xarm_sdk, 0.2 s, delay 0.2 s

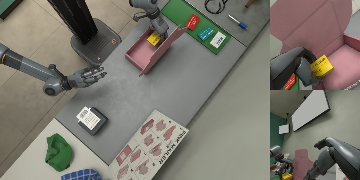R 508 -261 263, 24 91 -34, 68 9 73, 96, tips 17 -13 122, 29 102 125, 6 107 125, -13 40 67. L 589 115 116, 1 0 -100, -100 2 -1, 53, tips 17 -10 124, 27 -80 125, 6 -80 125, -14 -43 57. Base. Camera 767 -300 1011, -8 11 -99, 77 64 1
right.set_servo_cartesian([508.4, -261.3, 263.4, 115.2, -36.7, 149.4])
right.set_gripper_position(850)
right.move_thumb(17.0, -12.9, 121.9)
right.move_index(28.6, 102.0, 124.8)
right.move_middle(5.6, 107.5, 124.8)
right.move_ring(-13.1, 40.4, 67.1)
left.set_servo_cartesian([589.0, 114.8, 116.4, -179.6, 0.2, -91.3])
left.set_gripper_position(469)
left.move_thumb(16.6, -10.4, 123.6)
left.move_index(26.5, -79.5, 124.6)
left.move_middle(5.6, -80.0, 124.7)
left.move_ring(-13.5, -42.5, 56.6)
base.move(0.0, 0.0, 0.0)

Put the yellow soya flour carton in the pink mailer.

right.set_servo_cartesian([508.3, -261.0, 263.5, 115.2, -36.7, 149.4])
right.move_thumb(17.3, -12.7, 122.1)
right.move_index(29.0, 105.8, 124.0)
right.move_middle(5.6, 106.6, 124.4)
right.move_ring(-13.0, 39.8, 67.4)
left.set_servo_cartesian([587.5, 50.2, 70.2, -179.6, 0.1, -91.3])
left.set_gripper_position(337)
left.move_thumb(17.5, -21.9, 122.7)
left.move_index(25.6, -73.2, 123.9)
left.move_middle(5.6, -74.4, 123.7)
left.move_ring(-13.4, -42.6, 56.5)
